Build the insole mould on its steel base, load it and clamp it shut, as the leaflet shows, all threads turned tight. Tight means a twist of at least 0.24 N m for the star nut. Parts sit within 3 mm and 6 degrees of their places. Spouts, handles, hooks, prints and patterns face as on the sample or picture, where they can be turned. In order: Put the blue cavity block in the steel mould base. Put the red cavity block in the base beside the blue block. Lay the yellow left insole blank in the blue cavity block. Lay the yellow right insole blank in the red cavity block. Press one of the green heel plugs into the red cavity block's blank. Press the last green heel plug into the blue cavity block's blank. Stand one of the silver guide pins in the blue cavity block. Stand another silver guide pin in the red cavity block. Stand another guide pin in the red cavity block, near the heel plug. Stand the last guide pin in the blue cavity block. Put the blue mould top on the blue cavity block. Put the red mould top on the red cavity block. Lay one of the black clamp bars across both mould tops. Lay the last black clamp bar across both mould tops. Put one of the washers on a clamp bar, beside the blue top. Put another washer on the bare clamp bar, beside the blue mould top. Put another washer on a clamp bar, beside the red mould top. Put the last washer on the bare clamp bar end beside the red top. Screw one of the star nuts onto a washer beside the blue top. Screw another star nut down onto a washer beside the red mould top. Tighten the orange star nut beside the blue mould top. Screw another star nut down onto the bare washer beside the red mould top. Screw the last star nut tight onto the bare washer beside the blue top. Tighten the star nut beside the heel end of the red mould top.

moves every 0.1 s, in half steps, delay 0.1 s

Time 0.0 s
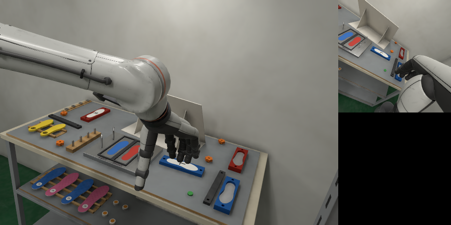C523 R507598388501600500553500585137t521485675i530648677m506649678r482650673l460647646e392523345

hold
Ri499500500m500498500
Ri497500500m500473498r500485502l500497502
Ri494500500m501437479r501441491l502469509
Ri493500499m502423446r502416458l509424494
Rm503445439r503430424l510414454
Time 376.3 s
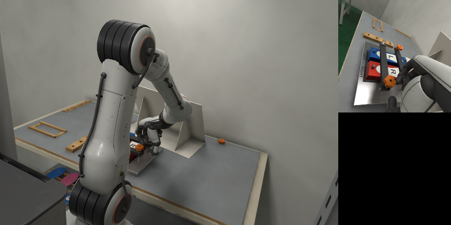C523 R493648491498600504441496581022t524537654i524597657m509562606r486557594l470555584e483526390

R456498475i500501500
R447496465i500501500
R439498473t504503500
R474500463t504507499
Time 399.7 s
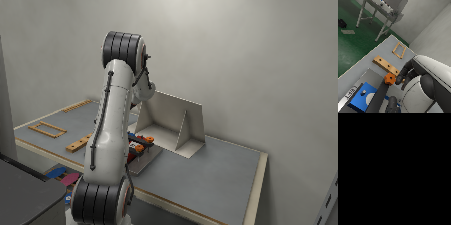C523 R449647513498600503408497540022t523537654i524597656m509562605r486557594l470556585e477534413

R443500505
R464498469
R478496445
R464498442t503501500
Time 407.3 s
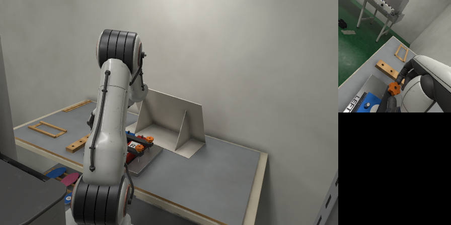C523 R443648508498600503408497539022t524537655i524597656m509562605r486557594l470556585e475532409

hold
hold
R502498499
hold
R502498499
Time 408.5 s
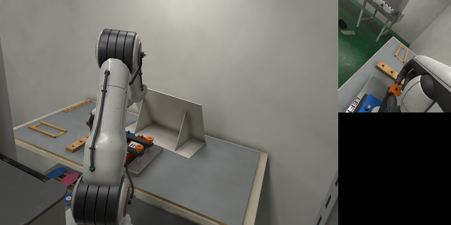C523 R443648508498600503408497540016t524541655i524592658m509562605r486557594l470556585e475532410

Rt502519491i503483490m500500495r500500496l501500496
R500496498500502500500t502521491i503481491m500500495r500500496l501501496
R499494498500508502500t502522491i503480491m500500496r500500496l501501496
R499494498500516502500m500500496r500500496
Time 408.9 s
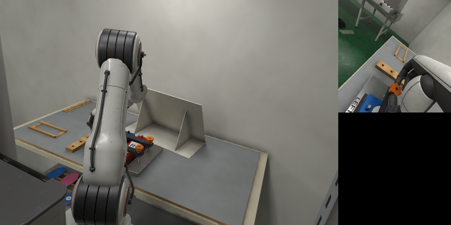C523 R443649508498600503409497542014t524542654i525592655m509562599r486557589l470556580e475532409

R500494498500520500500m500500496r499501496l500501497
R500494498500520500500i504481491m500500496r499501496l500501497
R500494500502518500500t505521491m500500496r500501496l500501497
R500496500502518500500m500500496r500501496l500501497
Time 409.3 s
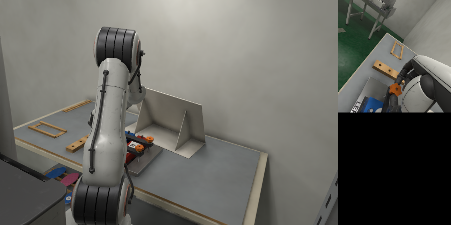C523 R443649508498600503416496553013t521543654i525591655m509562594r486558584l470558576e474530406

R500496500500520500500m500501496l500501497
R500494500500520500500
R500494500502516500500t508522491m500501498r499502498
R500498498500500500500
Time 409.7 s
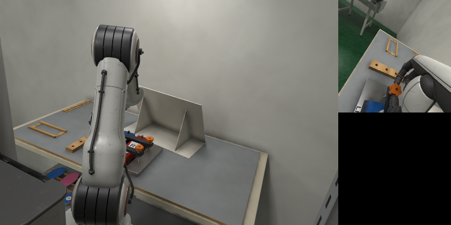C523 R443649508498600503423496563014t519542654i527591655m509563590r486558581l469559573e474529403

hold
hold
hold
hold
Rt509520492i502483493r500501499
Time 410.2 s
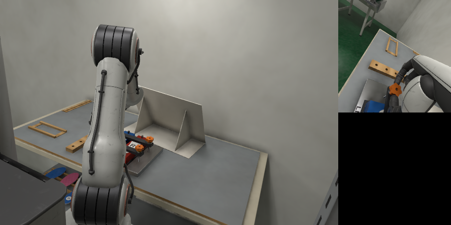C523 R443649508498600503422496562015t520541654i527591656m509564589r486560580l469559572e474529404

Rt504509497i500492497r500501500
Rt500499500i500499500r500499500
Ri500501500r500499500
Rt500499500i500502500
Rt501499500i500502500
Rt500497501i499504500
Rt502495501i498505500m500498507r500500505l500500504
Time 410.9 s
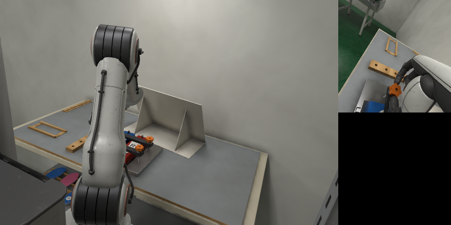C523 R443649508498600503422497563021t519538655i526595656m509564589r486559580l469559573e474529403

Rt503496500i498504500m500499508r500499505l500498504
Rt503498499m500501510r500498510l501497508
Ri499500500m500500509l501499505
Rt501500500m500499507r500499506l500500504
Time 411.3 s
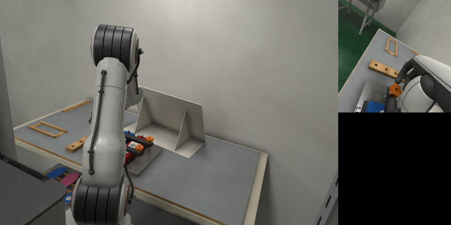C523 R443649508498600503422497563025t522535654i524598656m509563600r486557589l469556580e474529403

Rt501500500m499499505r500500503l500500502
Rr500500503l500500502
Rm500500501l501500502
R503488497l501500502
R503476497l501499501
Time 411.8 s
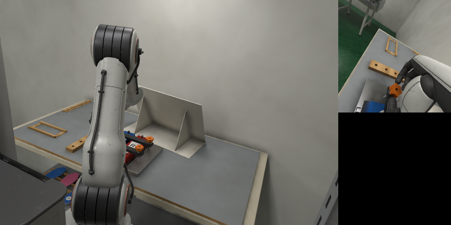C523 R443649508498600503422497563024t523535654i524598656m509562605r486557593l469557583e474529403

R507466496500498500500l500499501
R514462493l500499501
R539468482500492500500
R567480469500484500500
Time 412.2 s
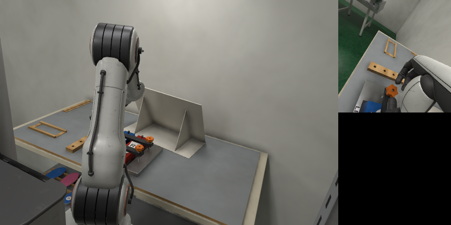C523 R445642507498600503421496561024t523535654i524598656m509562605r486557594l470555584e475527399

R585490460500478500500
R590496458498476500500
R591500456498476500500
R593500456496476499500
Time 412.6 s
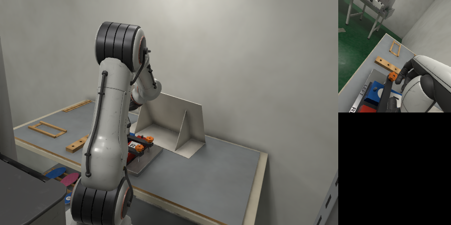C523 R463640499497600504412496548024t523535654i524598656m509562605r486557594l470555585e480527396

R593502456496476499500
R588506459496478499500
R576512464496482499500
R553516475496488499500
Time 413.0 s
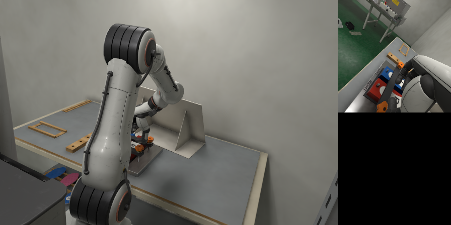C523 R482641490497600504406496533024t523535654i524598656m509562605r486557594l470555585e485528398

R530516485
hold
R501500496499498498500
hold
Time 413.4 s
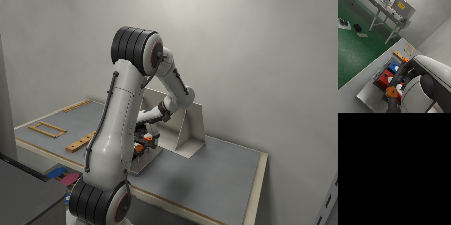C523 R487643487497600502404496529024t523535654i524598656m509562605r486557594l470555585e487529400

R500498498t501501500
R502506500500498500500
R500516500500496500500t500501500
R500522500500496500500
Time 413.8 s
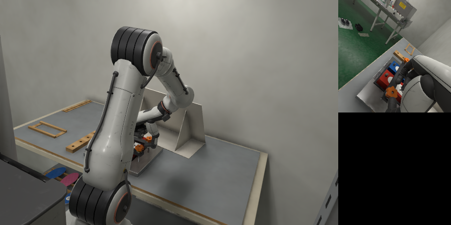C523 R487644487497600502404497528024t524535654i524598656m509562605r486557594l470555585e487529401

R500522498502496500500
R500514498
R501506496
R500500498
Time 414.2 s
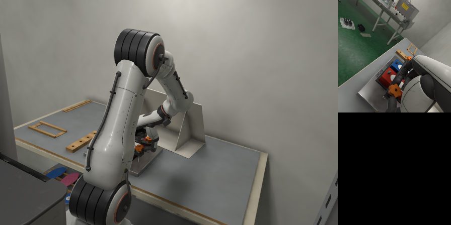C523 R487648487497600502403497525023t523536654i524598656m509562605r486557594l470555585e488530403

R500498498
Rt500501500
Rt501507500i501494500
R500498498t501511500i501489500
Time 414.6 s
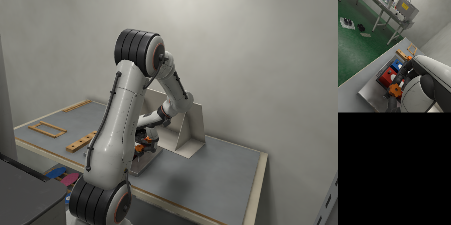C523 R487648487497600502403497525021t524537654i524597656m509562605r486557594l470555585e488530403

Rt500503499i500497499m500500499r500500499l501500499
Rt501508496i501494496m500500496r500501496l501501497
Rt502516492i503486492m500500495r500500496l501501496
Rt502520491i503482491m500500495r500500496l501501496
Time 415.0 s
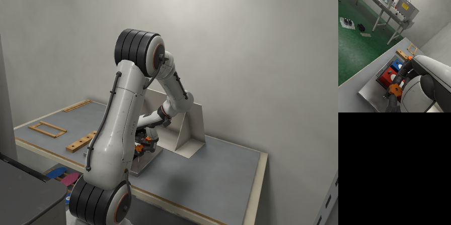C523 R488649488497600502403497525014t524542653i525592655m509562602r486557591l470556582e488530403

Rt502519493m500500495r500500496l501501496
Rt502521492i503481492m500500496r500500496
Rm500500496r500501496l500501497
Rm500500496r500501496l500500497
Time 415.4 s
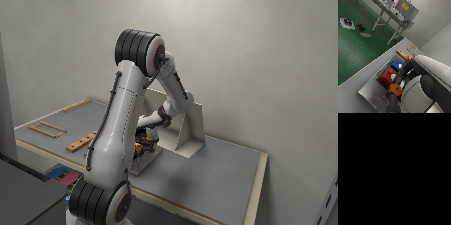C523 R488648487497600502403497525013t524542654i525592655m509562596r486557586l470557577e488530403

R500496498500504498500
R500496498500512500500m500500496r499501496l500501497
R500496498500520500500
R500496498500526500500m500501497r499501497l500501498
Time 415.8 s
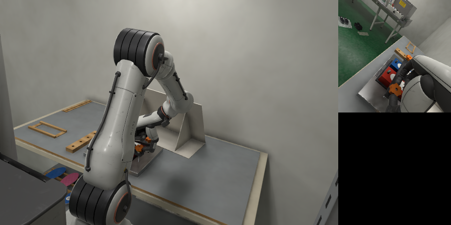C523 R488648487498600502407497536013t523542654i525592655m509562591r486558581l469559574e487529401

R500496498500532500500
R500496498502534500500m500502498r500502499l500501499
R500496498502536500500
R500496498502538499500
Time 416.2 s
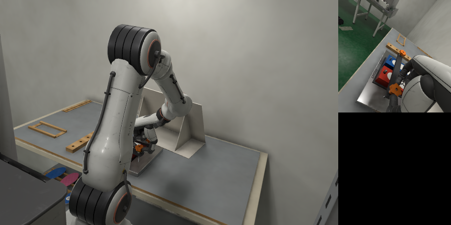C523 R488648487498600503419496558014t522543654i525592655m509564589r486560580l469560573e485527394

R502496499502538499500
R502496499502538500500
R502496500502538500500
R502496499500538500500
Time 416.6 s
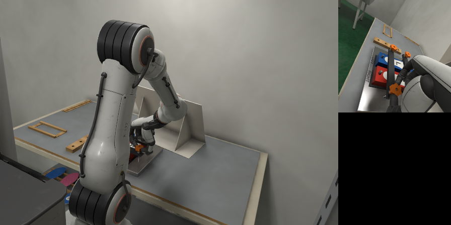C523 R488648487498600504435496576014t522542654i525592655m509564589r486560580l469560573e481525387

R502496499500530500500
R502496500502520499500
R502496500502514499500t507521491r499501499
R502496500500514500500
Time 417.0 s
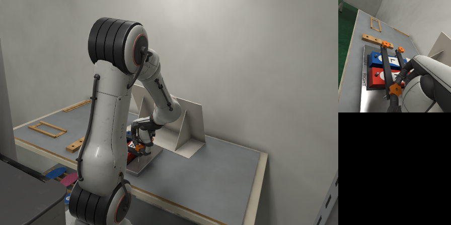C523 R488648487499600505449496586014t521543654i525592655m509564589r486560580l469560573e479524382

R502496500500514500500
R502496500502514500500
R502496499502514500500
R502496499500514500500
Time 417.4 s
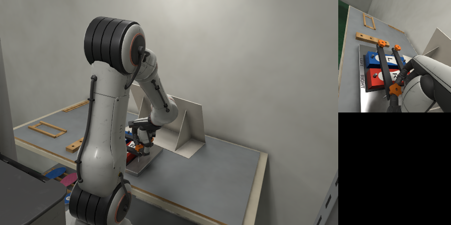C523 R488648487499600505457495590014t521543654i525592655m509564589r485561579l469560572e478523380

R504496501500514500500
R502496499500514500500
R500498498500496500500
hold
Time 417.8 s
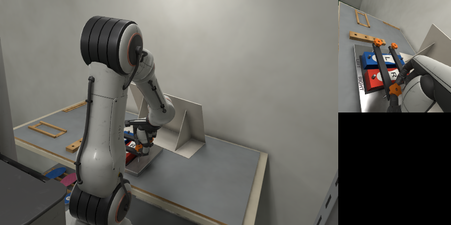C523 R488648487500600505461496592014t521543654i525592655m509564589r485561579l469560572e477523379

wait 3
Rt504511496i502490496
Rt500499500i500499500
Ri500501500
Rt500499500i500501500
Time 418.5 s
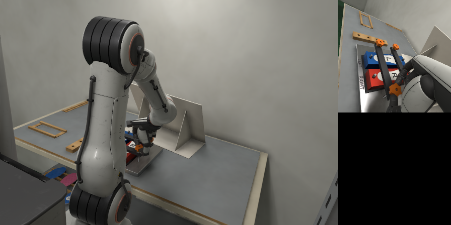C523 R488648487499600505459496591018t521540654i525593656m509564589r485561579l469560572e478523379

Rt500499500i499502500
Rt500498500i499502500
R500500498t500497500i499503500
hold
Rt501498500i500501500m500499505r500499502l500499502
Rt502499500m500499508r500497509l501497507
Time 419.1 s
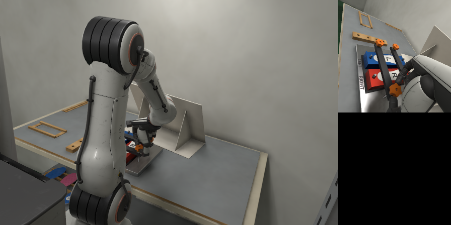C523 R488648487499600505460496591022t522537654i524597656m509563591r485560581l468559574e478523379

Rt502499500m500499508r501499507l500498505
Rm500500509r501499504l501498507
Rm500499508r500500503l500500504
Rm500499507l501500502
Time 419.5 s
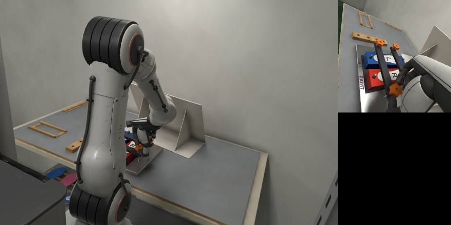C523 R488648487499600505460496591023t523536654i524597656m509563602r486558587l469556581e478523379

Rr500500503l501500502
Rr500500503
Rr500500503
R500498498500506500500r500500503l500499502
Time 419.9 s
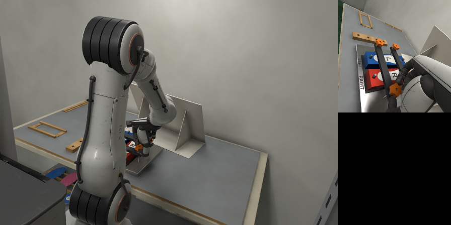C523 R488648487499600505460496592022t523536654i524597656m509562605r486558592l469556583e478523379

R502498500500518500500r500499502
R502498500502526500500l501499501
R500498498502532500500
R501498496500534500500
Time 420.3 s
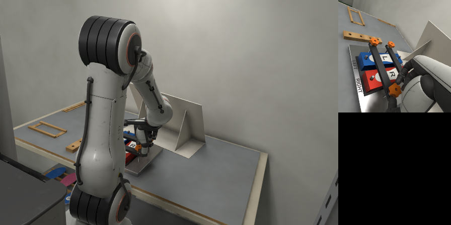C523 R488648487500600505477495597022t523536654i524597656m509562605r486557593l470555585e476523375

R499498498500536500500
R499500498500532498500
R500498498500524498500
R500498498500518498500
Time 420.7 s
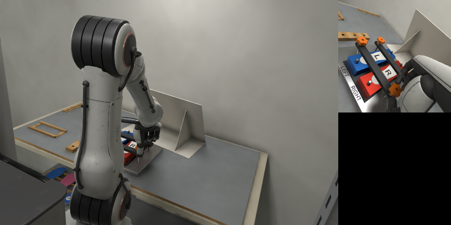C523 R488648487501600505500495600022t523536654i524597656m509562605r486557593l470555584e474523371

R500498498500516500500
R498500500502516500500
R500500498500514500500
R500500500500512500500
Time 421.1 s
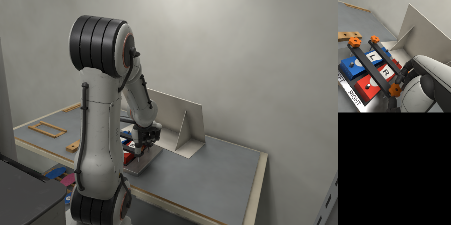C523 R488649487501600505511495599022t523536654i524597656m509562605r486557593l470555584e474523370

R500498500500512500500
R499500498500512500500
R500498498500512500500
R500498498500514500500
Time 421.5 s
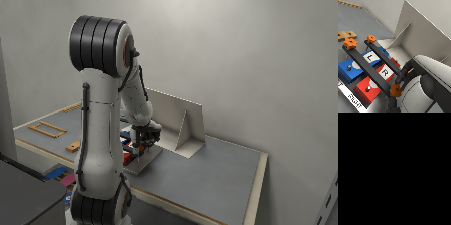C523 R488649487502600505520495598022t523536654i524597656m509562605r486557593l470555584e474523370

R500498498500518500500
R500500498500518500500
R502500499500520500500
R502500499500526500500
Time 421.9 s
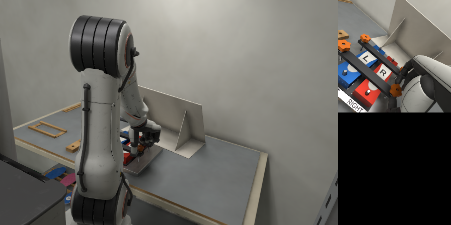C523 R488649487502600504534495594022t523536654i524597656m509562605r486557593l470555584e474523370

R502498499500532500500
R500498500500534500500
R500498500502536500500
R500500498500536500500
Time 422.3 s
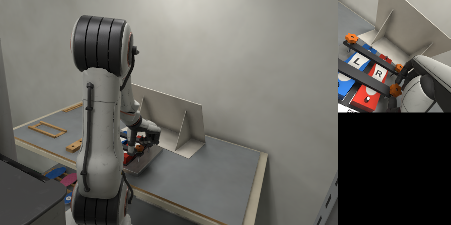C523 R488648487503600505557495582022t523536654i524597656m509562605r486557593l470555584e474523372

R501500496500534500500
R500500498500534500500
R500500498500534500500
R500500498498532500500
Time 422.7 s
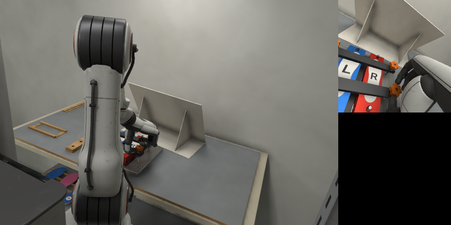C523 R488648486503600505576494565022t523536654i524597656m509562605r486557593l470555584e473523377

R500500498498528500500
R500500500498518500500
hold
hold
